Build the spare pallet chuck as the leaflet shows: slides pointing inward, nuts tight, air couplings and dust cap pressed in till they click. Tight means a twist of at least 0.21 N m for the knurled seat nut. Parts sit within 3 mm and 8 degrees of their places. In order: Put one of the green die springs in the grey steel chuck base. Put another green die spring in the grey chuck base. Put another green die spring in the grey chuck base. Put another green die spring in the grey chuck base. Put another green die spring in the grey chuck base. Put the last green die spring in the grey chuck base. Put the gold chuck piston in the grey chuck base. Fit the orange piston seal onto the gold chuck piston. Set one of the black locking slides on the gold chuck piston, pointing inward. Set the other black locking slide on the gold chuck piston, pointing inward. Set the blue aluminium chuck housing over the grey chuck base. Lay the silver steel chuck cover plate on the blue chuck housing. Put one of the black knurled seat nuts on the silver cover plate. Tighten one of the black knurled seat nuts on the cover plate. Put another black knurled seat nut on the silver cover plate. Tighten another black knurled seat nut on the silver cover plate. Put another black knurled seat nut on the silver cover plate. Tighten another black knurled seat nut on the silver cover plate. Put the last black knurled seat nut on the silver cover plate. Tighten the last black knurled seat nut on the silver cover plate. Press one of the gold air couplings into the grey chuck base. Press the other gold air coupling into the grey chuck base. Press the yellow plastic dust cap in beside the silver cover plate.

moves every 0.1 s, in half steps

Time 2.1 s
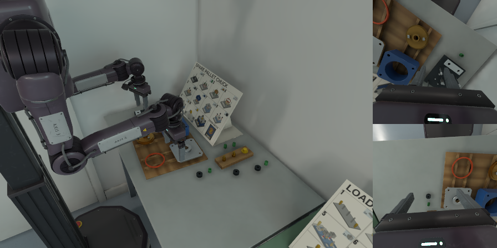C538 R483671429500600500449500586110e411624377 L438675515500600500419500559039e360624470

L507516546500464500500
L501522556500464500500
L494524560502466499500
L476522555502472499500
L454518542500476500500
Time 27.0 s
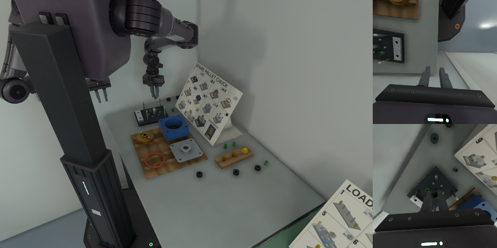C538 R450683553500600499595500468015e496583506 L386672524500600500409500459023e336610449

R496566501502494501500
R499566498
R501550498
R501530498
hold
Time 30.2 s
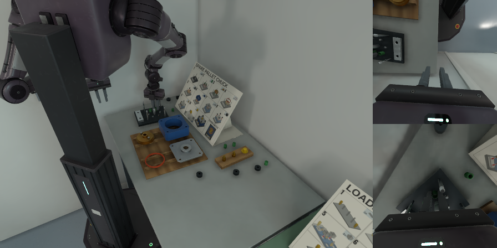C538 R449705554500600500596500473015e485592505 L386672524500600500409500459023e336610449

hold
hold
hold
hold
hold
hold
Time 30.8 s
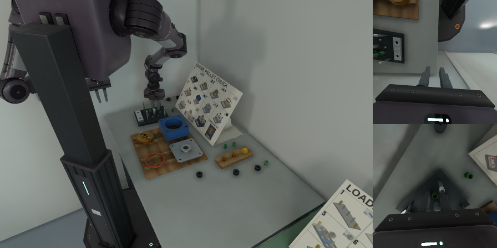C538 R449705554500600500596500473024e485592505 L386672524500600500409500459023e336610448

R499484498
R499468498
R501448498
R503434497
R503434497e529466508
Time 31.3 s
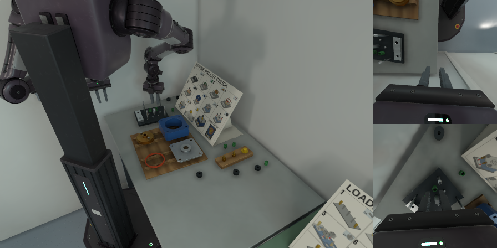C538 R449693554500600500596500472024e492587506 L386672524500600500409500459023e336610448

R506444490
R519458472
R535470453500504500513
R551480436500508500500
R563488422500512500500
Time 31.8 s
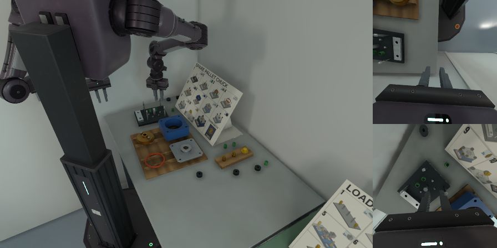C538 R458684542500600501595500468024e506582500 L386672524500600500409500459023e336609448

R567494415498516501500
R567498413498522501500
R565500415500526500500
R565500415500530500500
R564500416500532500500
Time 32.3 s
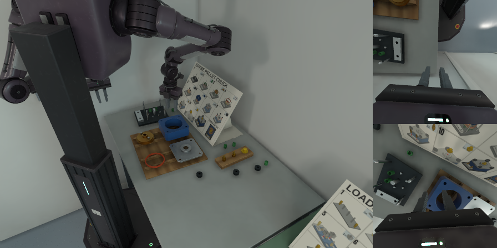C538 R475683521500600500586500449037e526579479 L386672524500600500409500459023e336609448

R562500418500534500500
R561500422498536501500
R558498426498538501500
R556498426500536500500
R556500426500536500500
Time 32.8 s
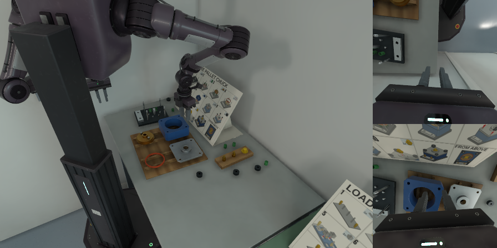C538 R495683498500600500561500421037e537573455 L386672524500600500409500459023e336609449

R556500426500536500500
R556498426499536498500
R556498426499538498500
R557498428500536500500
R560498431500536500500
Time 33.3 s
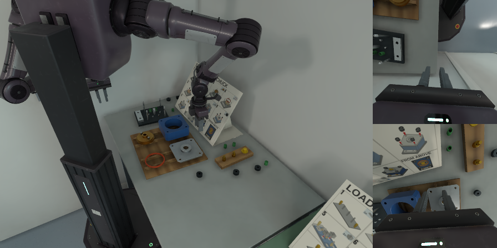C538 R509683480500600500533500405037e539562433 L386672524500600500409500459023e336610449

R565500434500536500500
R569500441500536500500
R573498448500536500500
R579498455500536500500
R582498460500538500500
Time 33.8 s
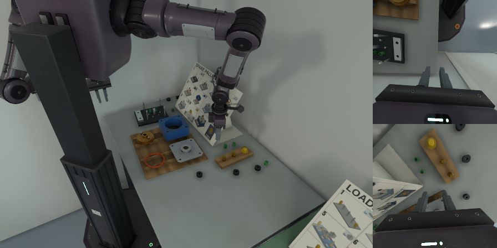C538 R530683465500600500498500400037e537553421 L386672524500600500409500459023e336610449

R584498466499538498500
R584498468499536498500
R585498470502536499500
R585496470502536499500
R585496470500536500500
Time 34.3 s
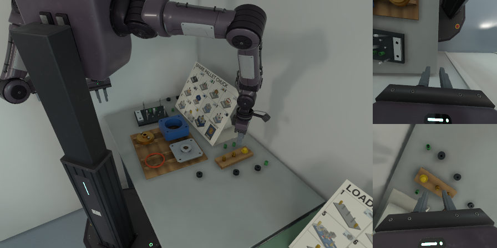C538 R555683456500600500462500407037e536550419 L386672524500600500409500459023e337610449

R585498470500536500500
R587500469499536498500
R585506470499536498500
R577522472500534500500
R564538478500530500500
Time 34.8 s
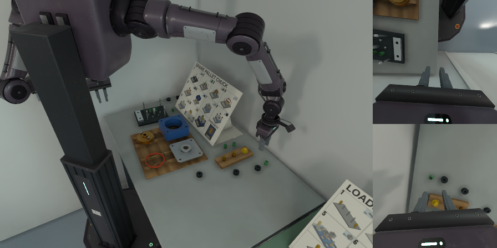C538 R579686449500600500433500426037e538556425 L386672524500600500409500459023e337610448

R544552486499524498500e507554554
R524558489499520498500
R512542499501514498500
R498526494499508498500
R497510497
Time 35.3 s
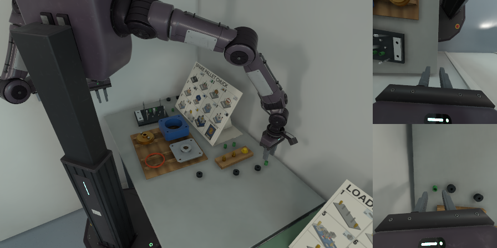C538 R586699447500600500421500438037e538569435 L386672524500600500409500459023e337610448

R498502499
hold
hold
hold
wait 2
R496496499
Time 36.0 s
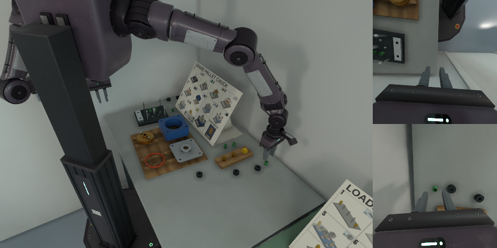C538 R586699446500600500421500438037e538569436 L386672524500600500409500459023e337610448

hold
hold
hold
R498508501
R496520501
R496534501
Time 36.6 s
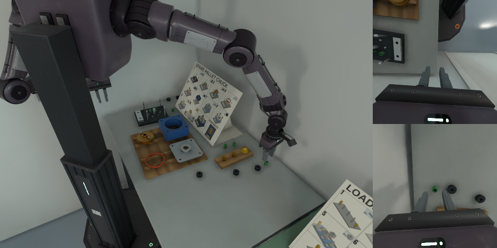C538 R585701447500600500421500438037e537571437 L386672524500600500409500459023e337610448

R498538501
R496532499
R498518499
R498508499
hold
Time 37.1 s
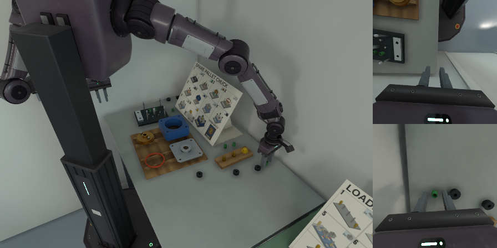C538 R585709447500600500421500438037e534580441 L386672524500600500409500459023e337610448

hold
R498496499500500500464
hold
hold
hold
hold
